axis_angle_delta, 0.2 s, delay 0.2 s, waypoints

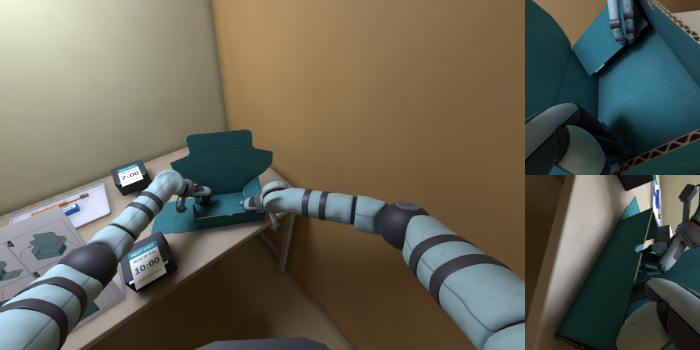R 557 2 847, 45 -22 -86, 24 96 -12, 77, tips 13 -4 103, 17 85 105, 4 86 105. L 609 202 815, 5 9 -99, -58 81 5, 0, tips 10 -31 103, 17 -40 104, 4 -44 101. Base. Head -2 40. Camera 112 -2 1440, 72 -3 -69, -3 -100 0

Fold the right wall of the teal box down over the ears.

right position: 0.1 -0.1 -0.1; rotation: 0.12 0.89 -0.44 0.2; gripper: 7.8; thumb: -0.2 0.0 0.1; index: 0.0 0.2 -0.2; middle: 0.0 0.0 0.0
left position: -0.1 -0.1 -0.3; rotation: 0.05 0.35 -0.94 0.3; thumb: 0.5 -2.9 -1.5; index: -0.2 2.1 -1.3; middle: -0.1 0.1 -0.1
base: 0.0 0.0 0.0
head: -0.5 0.3
